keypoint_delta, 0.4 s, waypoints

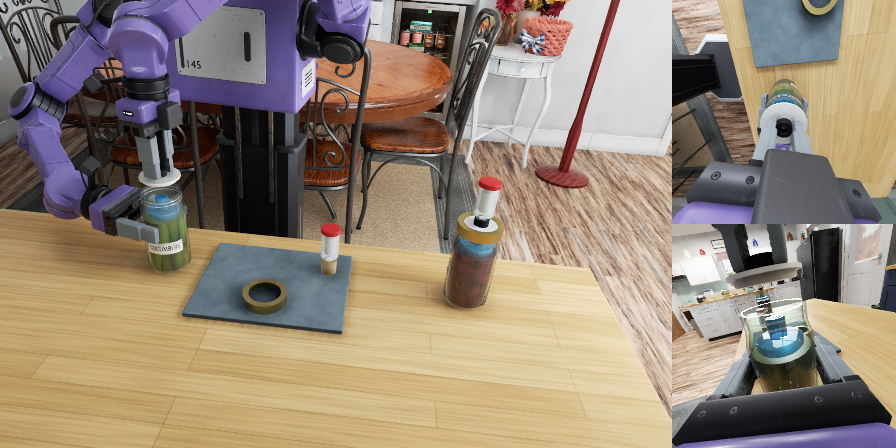R -274 491 787, 95 5 -32, -32 0 -95, 75. L -274 384 788, 0 100 0, -37 0 -93, 22. Base. Camera 579, 3 52 85, 100 -5 0

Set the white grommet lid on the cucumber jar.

R501501500493500483506500519 L499507500502500509495500490 B500500500
